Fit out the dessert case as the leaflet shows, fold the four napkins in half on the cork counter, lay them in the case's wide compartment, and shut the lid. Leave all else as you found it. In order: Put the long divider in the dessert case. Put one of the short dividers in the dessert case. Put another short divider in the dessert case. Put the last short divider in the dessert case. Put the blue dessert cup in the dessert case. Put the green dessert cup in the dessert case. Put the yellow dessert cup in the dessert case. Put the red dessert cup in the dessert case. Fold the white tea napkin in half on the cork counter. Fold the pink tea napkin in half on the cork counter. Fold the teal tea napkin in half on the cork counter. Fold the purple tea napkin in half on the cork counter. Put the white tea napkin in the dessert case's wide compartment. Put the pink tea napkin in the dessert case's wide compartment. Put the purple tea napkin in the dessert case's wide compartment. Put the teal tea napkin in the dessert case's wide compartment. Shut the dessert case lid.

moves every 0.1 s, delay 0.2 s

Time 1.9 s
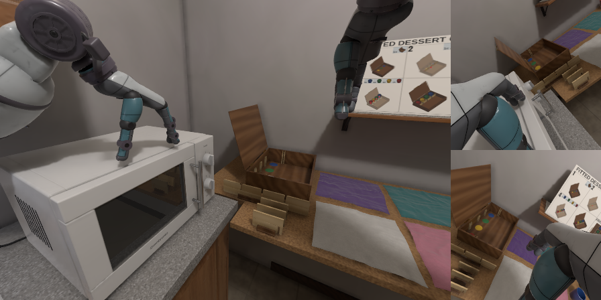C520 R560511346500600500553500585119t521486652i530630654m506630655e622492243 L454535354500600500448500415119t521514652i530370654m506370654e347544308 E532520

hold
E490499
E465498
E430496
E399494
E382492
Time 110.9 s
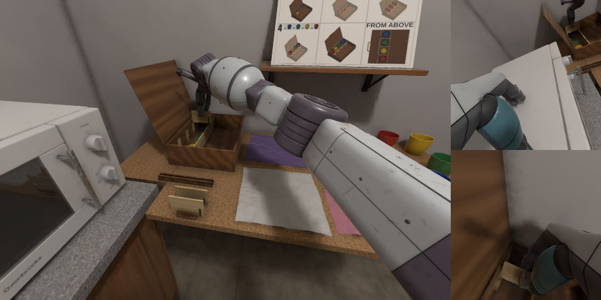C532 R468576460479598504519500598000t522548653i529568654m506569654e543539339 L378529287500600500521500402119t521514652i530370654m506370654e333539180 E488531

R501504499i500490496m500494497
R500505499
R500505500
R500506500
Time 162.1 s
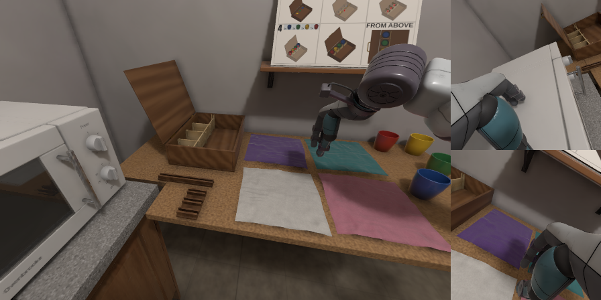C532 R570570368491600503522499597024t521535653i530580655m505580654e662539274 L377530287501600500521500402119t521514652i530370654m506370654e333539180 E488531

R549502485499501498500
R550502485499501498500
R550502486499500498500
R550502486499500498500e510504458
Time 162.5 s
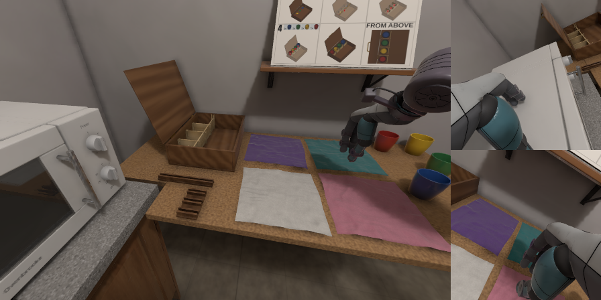C532 R593571361494600502524500597024t521535653i530580655m505580654e670540256 L377530287501600500521500402119t521514652i530370654m506370654e333539180 E488531

R550502486500501498500e508506459
R550502486500501498500
R549501486
R549503486499501498500
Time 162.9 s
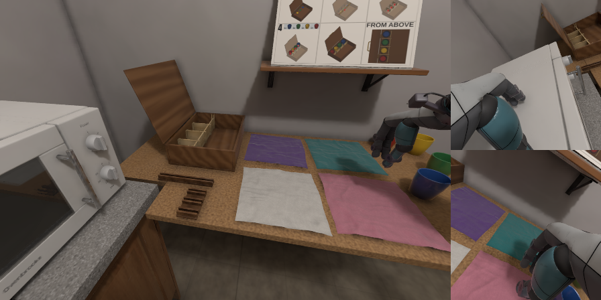C532 R613571355496600501524499597024t521535653i530580655m505580654e674542238 L378529287501600500521500402119t521514652i530370654m506370654e333539180 E488531

R548502487499501498500
R544503488e501504470
R539505489500500499500e499505476
R531507491
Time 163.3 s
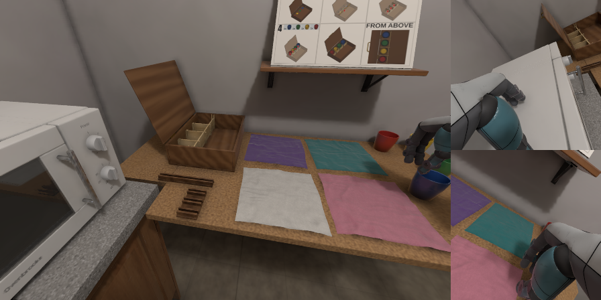C532 R633572350499600500525500597024t521535653i530580655m505580654e675542223 L378530287500600500521500402119t521514652i530370654m506370654e333539180 E488531

R524509493500501499500
R518509495
R516510496
R512508497
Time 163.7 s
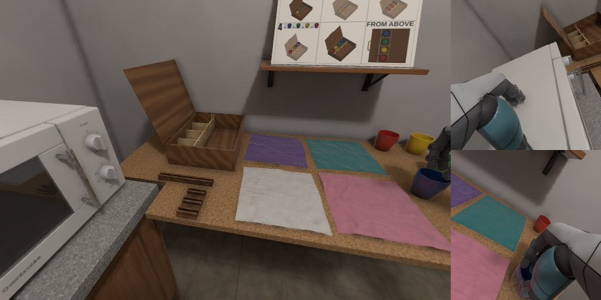C532 R646574346499600500526500597024t521535653i530580655m505580654e675543213 L378529287500600500521500402119t521514652i530370654m506370654e333538180 E488531

R509505498
hold
hold
hold
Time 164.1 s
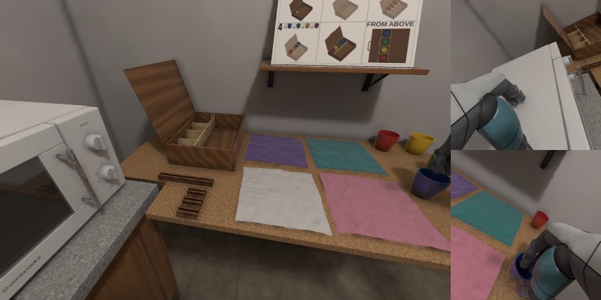C532 R650577345500600500526500597024t521535653i530580655m505580654e675543210 L378529287500600500521500402119t521514652i530370654m506370654e333538180 E488531

hold
R500500500
R501501500
R502502501
R503504502
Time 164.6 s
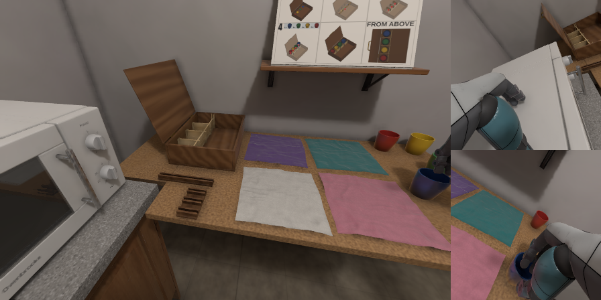C532 R650577345500600500526500597024t521535653i530580655m505580654e675543210 L378529287500600500521500402119t521514652i530370654m506370654e333538180 E488531

R503504502
R503505502
R504505502500499499500
R504505502
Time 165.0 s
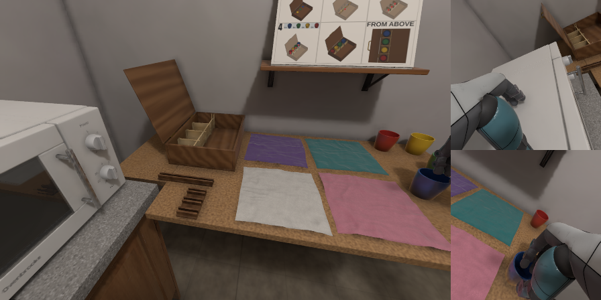C532 R652579346500600500526500597024t521535653i530580655m505580654e675542210 L378529287500600500521500402119t521514652i530370654m506370654e333538180 E488531

R503505501
R502505501
R502506501
R502506501e500503501
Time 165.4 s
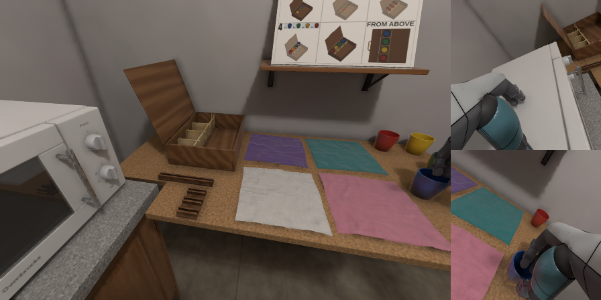C532 R653581346500600500525500597024t521535653i530580655m505580654e675542210 L378529287500600500521500402119t521514652i530370654m506370654e333538180 E488531

R501506500
R500505500
R500506500
R500506500
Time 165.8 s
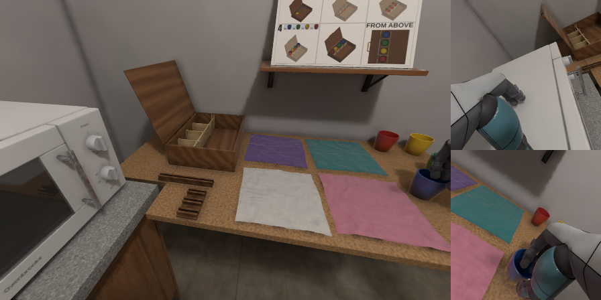C532 R653584347500600500525500597024t521535653i530580655m505580654e675544210 L378529287500600500521500402119t521514652i530370654m506370654e333539180 E488531

R500506500
R500506500
R500506500
R500506500
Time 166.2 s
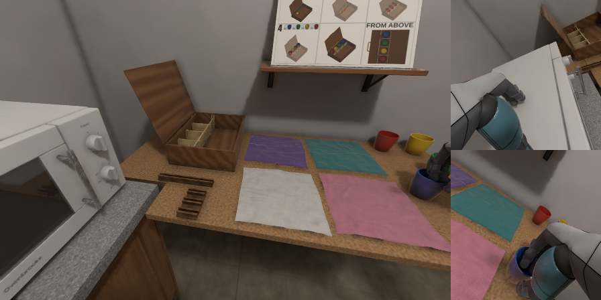C532 R653586347500600500525500597024t521535653i530580655m505580654e675543209 L378529287500600500521500402119t521514652i530370654m506370654e333539180 E488531

R500505500
hold
hold
hold
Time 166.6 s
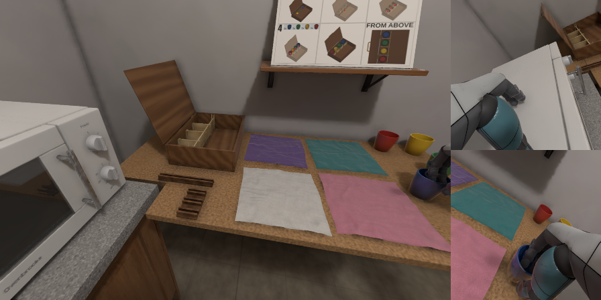C532 R653588347500600500525500597024t521535653i530580655m505580654e675543209 L378529287500600500521500402119t521514652i530370654m506370654e333539180 E488531

Rt500503500i500497500m500498500
Rt500505500i500495500m500496500
Rt500505500
Rt500505500i500495500m500496500
Rt500504500i500495500m500501500
Rt500504500i500495500m500501500
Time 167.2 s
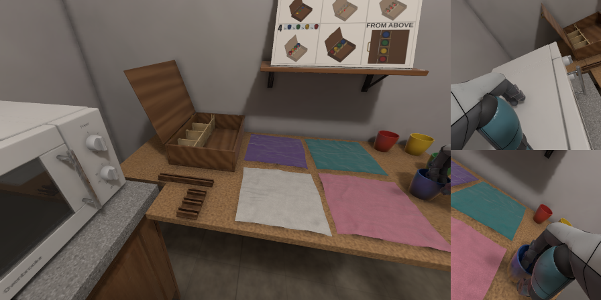C532 R653589347500600500525500597018t521539653i530577655m505577654e675543209 L378529287500600500521500402119t521514652i530370654m506370654e333539180 E488531

Rt500504500i500494500
Rt500504500i499500500
Rt500504500
Rt500504500
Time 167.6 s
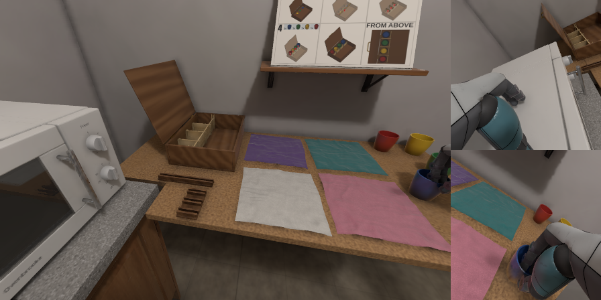C532 R653589347500600500525500597010t521544653i530571655m505577654e675543209 L378529287500600500521500402119t521514652i530370654m506370654e333539180 E488531

Rt500504500i500501500
Rt500501499i500498499
Rt501507497i500493498m501497499
Rt501511496i500491497m501496499
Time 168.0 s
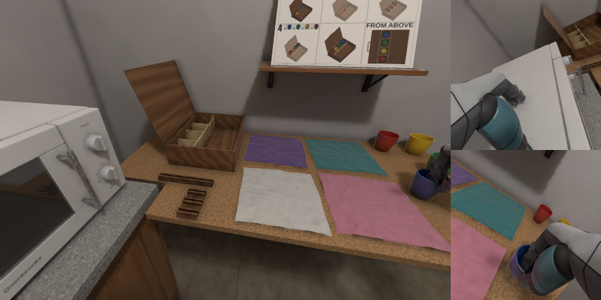C532 R653589347500600500525500597006t521548653i529572655m505577654e675543209 L378529287500600500521500402119t521514652i530370654m506370654e333539180 E488531

hold
Rm500497499
hold
Rt501511497i500493498
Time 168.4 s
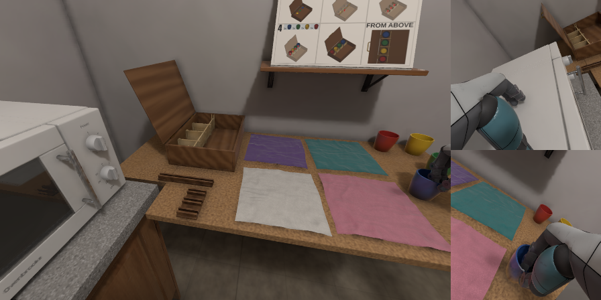C532 R653589347500600500525500597003t522550652i529569654m506576654e675543209 L378529287500600500521500402119t521514652i530370654m506370654e333539180 E488531

Rt501511496m500496499
Rt501512496i500492498
Ri500491497m500495498
Rt501513496
Rt501513495
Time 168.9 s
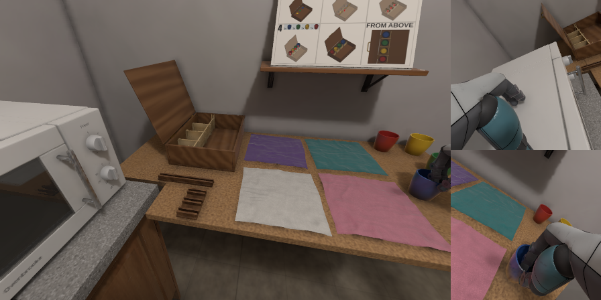C532 R653589347500600500525499597002t522550653i530569654m506576654e675543209 L378529287500600500521500402119t521514652i530370654m506370654e333539180 E488531

Rt502514495
R500499500
R500496500i499491496
R500493500499500500500t501515494
R500491500i500490496m500495498
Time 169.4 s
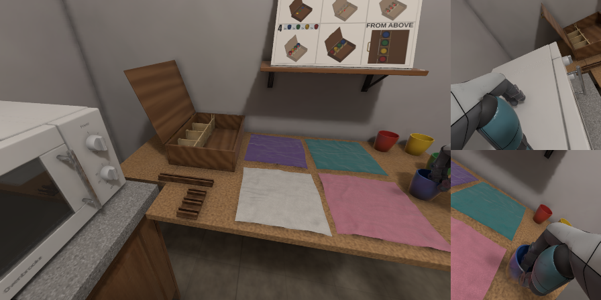C532 R653588347500600500525499597002t522550653i530569654m506575654e675543209 L378529287500600500521500402119t521514652i530370654m506370654e333539180 E488531

R500490500
R499489500
R499489500500501500500e500502504
R500490500e500503503
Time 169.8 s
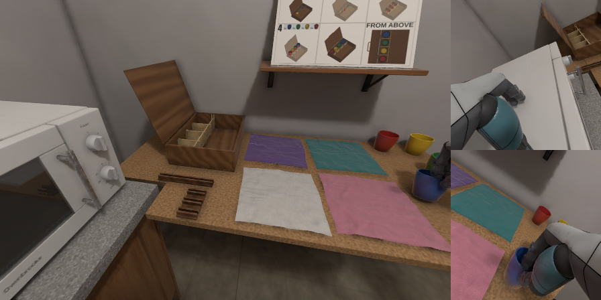C532 R653585347500600500525500597001t522551652i530570654m506576654e675543210 L378529287500600500521500402119t521514652i530370654m506370654e333539180 E488531

R500493500
R500495500
R500497500
hold
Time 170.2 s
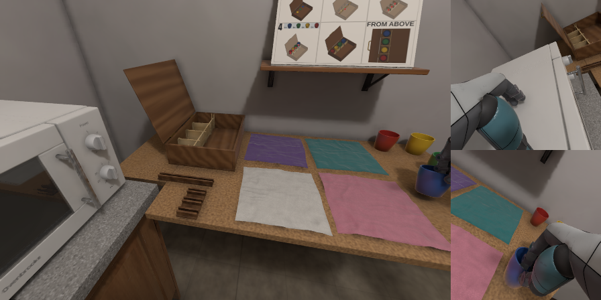C532 R653581347500600499526501597001t522551652i530570654m506576654e675543210 L378529287500600500521500402119t521514652i530370654m506370654e333538180 E488531

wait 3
R498497500501500500500t502516494i499487495m500493497
R496493500503499500500t503518493i499486494
R493487501505499499500t503519493m500492497
R491483501507498499500
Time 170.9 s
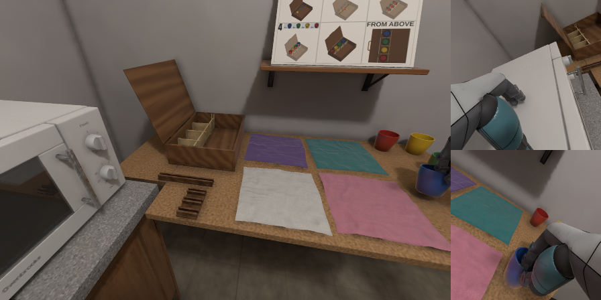C532 R653580347500600500526500597001t522551652i530570654m506576654e675543211 L378529287500600500521500402119t521514652i530370654m506370654e333538180 E488531

R488481501508498498500i500486495
R487480501508498498500e500505493
R483481503507498499500e500505499
R478484506506498499500e500501506
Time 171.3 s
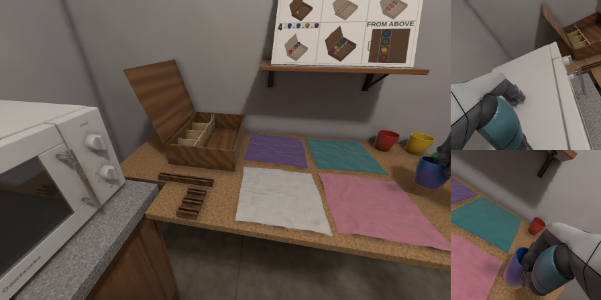C532 R650575347501600507524493597001t522551652i529569654m506575654e674543208 L378529287500600500521500402119t521514652i530370654m506370654e333538180 E488531

R469490509504498499500e502500512
R462491512503497500500e501499522
R458492514502497500500e502496526
R458497514501497500500e501498530
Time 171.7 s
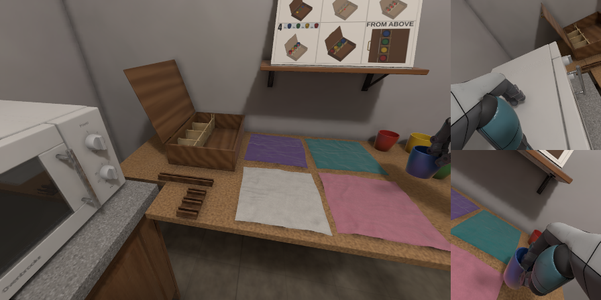C532 R643568349503599516521483596001t522551652i530570654m506575654e675544210 L378529287500600500521500402119t521514652i530370654m506370654e333538180 E488531

R457493515502497500500
R457495514
R456494514501498500500
R457495514502497500500
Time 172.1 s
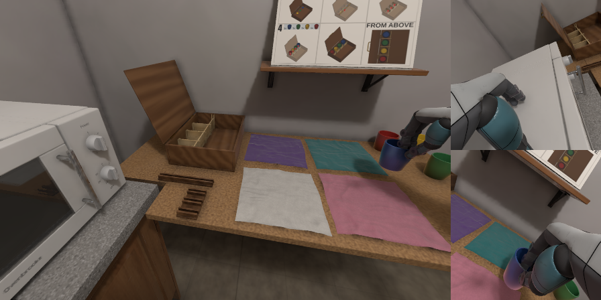C532 R624566356503598519517481597001t522551652i530570655m506575654e675544222 L378529287500600500521500402119t521514652i530370654m506370654e333538180 E488531

R457495514502497500500
R457494514502497500500
R457494514501497500500
R457495514501497500500t502518493i499485494m500492496
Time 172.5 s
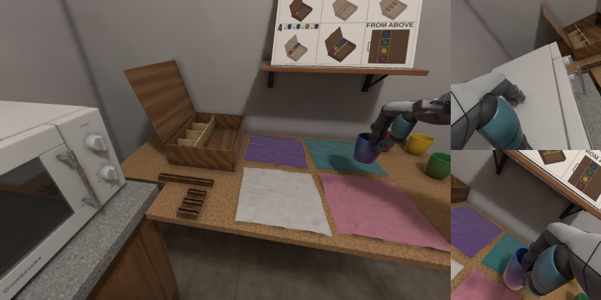C532 R606564362502598521513479597001t522551652i530570655m506575654e674541237 L378529287500600500521500402119t521514652i530370654m506370654e333538180 E488531

R457495514501497500500
R457495514502497500500
R457496515501497500500e486495543
R457497515501497500500e483493542 Le501501500
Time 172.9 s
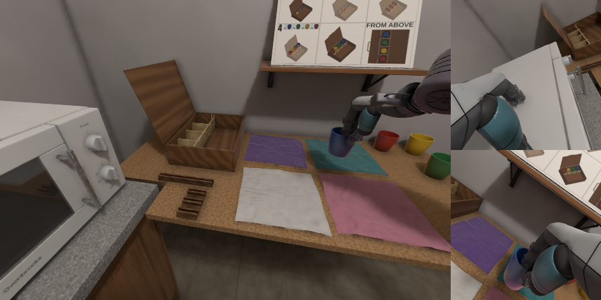C532 R590562367502597522510478597001t522551652i530570654m506575654e670540254 L378529287500600500521500402119t521514652i530370654m506370654e333538180 E488531

R457498515e482493542
R457499515501498500500e480495542
R457499515500497500500e478495541
R457499515500497500500
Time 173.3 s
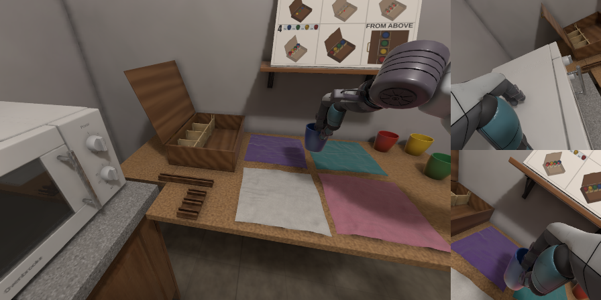C532 R570561374501597524506476597001t522551652i530570654m506575654e663538271 L378530287500600500521500402119t521514652i530370654m506370654e333539180 E488531

R457498515501497500500
R457499515501497500500
R457499516500497500500e473495536
R457499516500497501500e470495535
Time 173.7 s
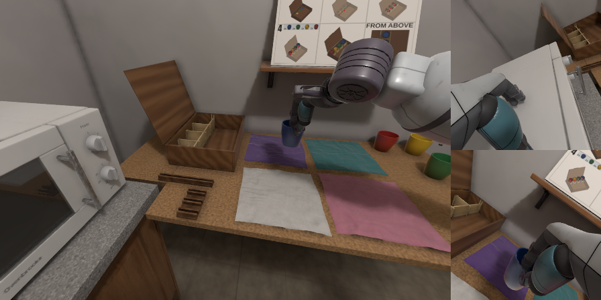C532 R553561380500597523502477597001t522551652i530570654m506575654e653537288 L378530287500600500521500402119t521514652i530370654m506370654e333539180 E488531

R457498516e469495534
R457499515501497500500e468495532
R457498515501497500500
R458498515501497500500
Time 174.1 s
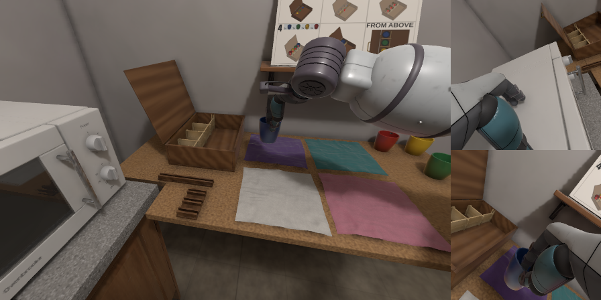C532 R537560385499597523499477597001t522551652i530570654m506575654e641535303 L378529287500600500521500402119t521514652i530370654m506370654e333538180 E488531

R458499515501497500500
R457499515501497500500e465496526
R457499516e464496525
R458499517501498501500e466496522
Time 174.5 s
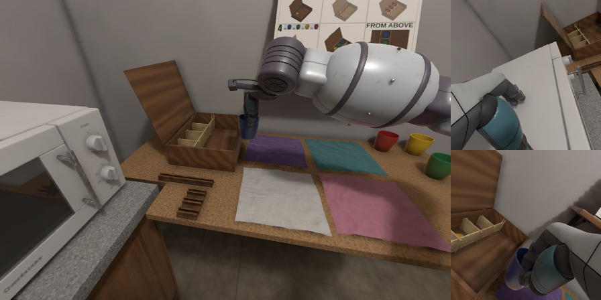C532 R517560392499597523494477597001t522551652i530570654m506575654e628534315 L378529287500600500521500402119t521514652i530370654m506370654e333538180 E488531

R460499520501497501500
R463498524
R466499528500498500500
R468499531e465498516
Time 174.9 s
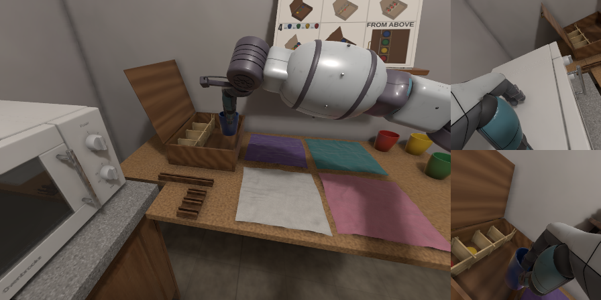C532 R500559399497597523491476597001t522551652i530570654m506575654e613531324 L378529287500600500521500402119t521514652i530370654m506370654e333538180 E488531

R469499533e464499515
R469499533501499501500t501517493i500484493e463498514
R469501533e465501512
R472499533502498500500e464498511
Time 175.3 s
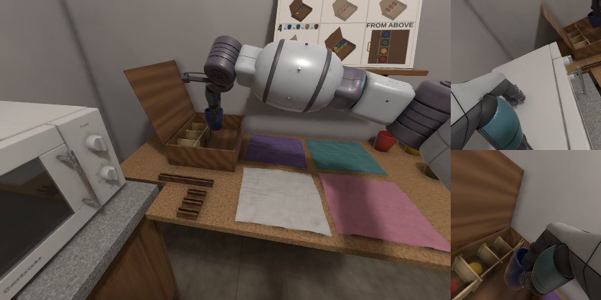C532 R486559412497597523490477597001t522551652i530570654m506575654e598531331 L378529287500600500521500402119t521514652i530370654m506370654e333538180 E488531

R477500532e468501509
R483500531e472499507
R491503530501500501500
R496500530
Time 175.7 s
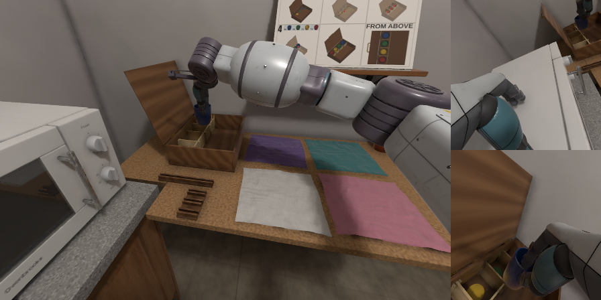C532 R474560425497597523487477596001t522550652i531569654m506575654e583531336 L377530287500600500521500402119t521514652i530370654m506370654e333539180 E488531

R500502529
R500502529
R500501529
R499501529e482498502
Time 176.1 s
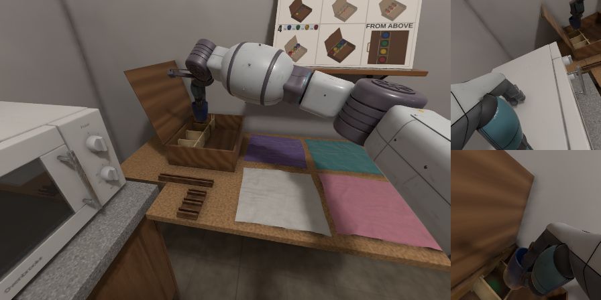C532 R471561437497597523487477596001t522550652i531569654m506575654e574532338 L378530287500600500521500402119t521514652i530370654m506370654e333539180 E488531

R499501529
R500501529
R500502528
R500501526
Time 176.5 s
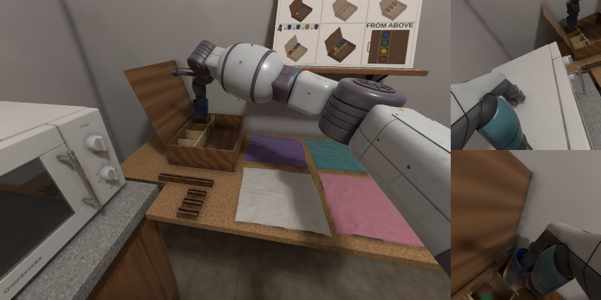C532 R470561449497597523487477596001t522550652i531569654m506575654e566532339 L378530287500600500521500402119t521514652i530370654m506370654e333539180 E488531

R500501520
R500500513
R501499506
hold
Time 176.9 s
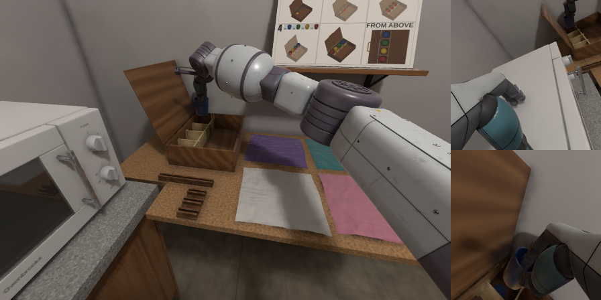C532 R470562459496597523487477596001t522550652i531569654m506575654e556533339 L378530287500600500521500402119t521514652i530370654m506370654e333539180 E488531

R501499500
hold
hold
R500502501500500500500
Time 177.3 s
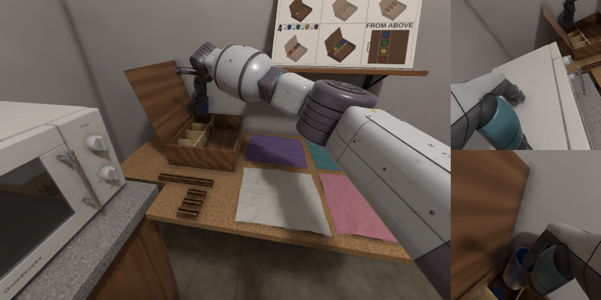C532 R470562461496597524488476596001t522550652i531569654m506575654e555533339 L378530287500600500521500402119t521514652i530370654m506370654e333539180 E488531

R500504501
R500505502
R500505502
R500505502
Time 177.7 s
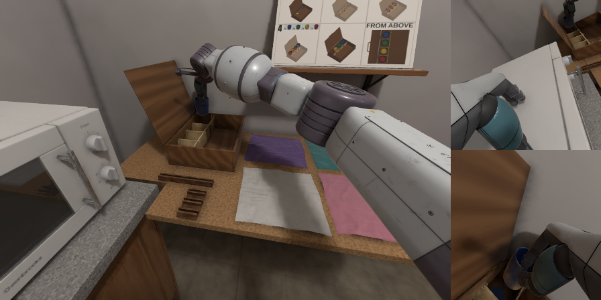C532 R470562461496597524488476596001t522550652i531569654m506575654e554533339 L378530287500600500521500402119t521514652i530370654m506370654e333539180 E488531

R500505502
R500505502
R500506501
R500506500
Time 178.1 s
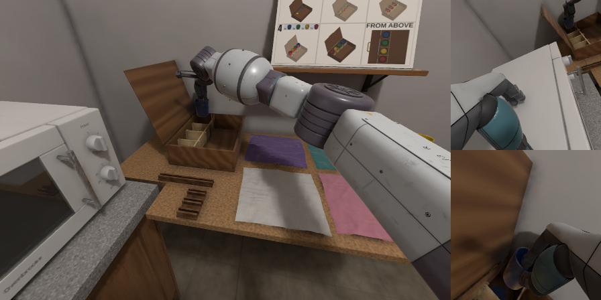C532 R470565462496597524487476596001t522550652i531569654m506575654e554535339 L378530287500600500521500402119t521514652i530370654m506370654e333539180 E488531

R501505500
R501505500
R500505500
R499506499e500500501
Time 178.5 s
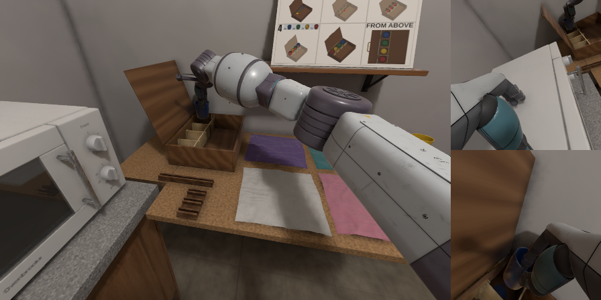C532 R470568462496597524487476596001t522550652i531569654m506575654e554536339 L378530287500600500521500402119t521514652i530370654m506370654e333539180 E488531

R500505499e501499501
R500505500t502517494m501492496e500500501
R500505500
R500506500
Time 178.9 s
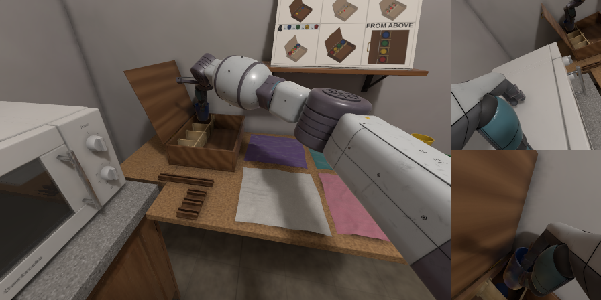C532 R470570462497597524487476596001t522550652i531569654m506575654e554537340 L378530287500600500521500402119t521514652i530370654m506370654e333539180 E488531

R501506500500500500500
R500506500
R499505499
R499505499
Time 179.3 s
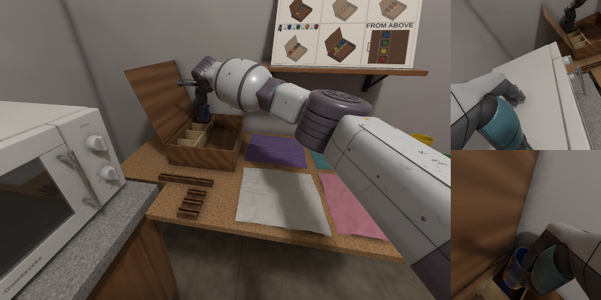C532 R470573462496597524488476596001t522550652i531568654m507575654e554538340 L378530287500600500521500402119t521514652i530370654m506370654e333539180 E488531

R500506500
R500506500
R500505500
R500505500
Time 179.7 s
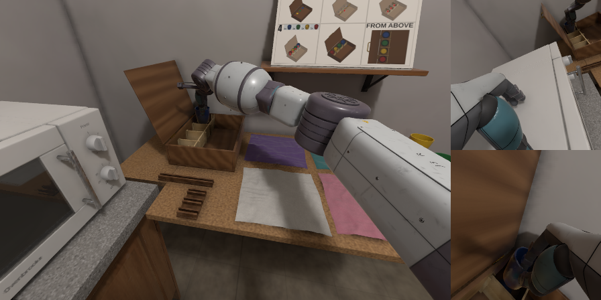C532 R470575462496597523488476596001t522550652i531568654m507575654e555539340 L378530287500600500521500402119t521514652i530370654m506370654e333539180 E488531

R500505500
R500505500
R500505500
R500506499
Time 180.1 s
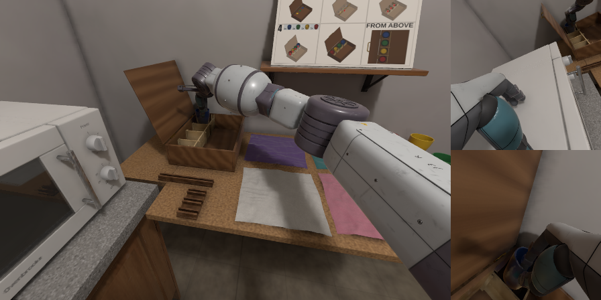C532 R470578462496597523487476596001t522550652i531568654m507575654e555540340 L378530287500600500521500402119t521514652i530370654m506370654e333539180 E488531

R500506499
R500506500
R500506500
R500506500
